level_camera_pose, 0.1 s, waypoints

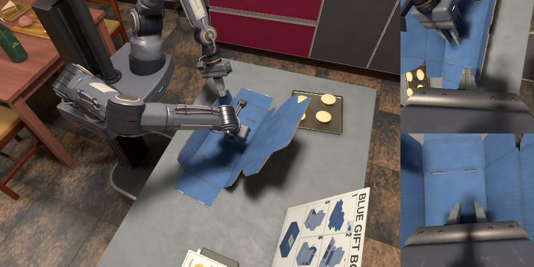R 59 891 660, 22 90 38, 87 0 -49, 31. L 9 796 797, 22 89 -40, -83 39 40, 0. Base. Camera 1759, -8 79 60, 100 10 0
R515723415522590538587500451031 L502699449522589460417539540000 B500500500

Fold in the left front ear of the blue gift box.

R514726415520591536587500451030 L493701466530593477418537544000
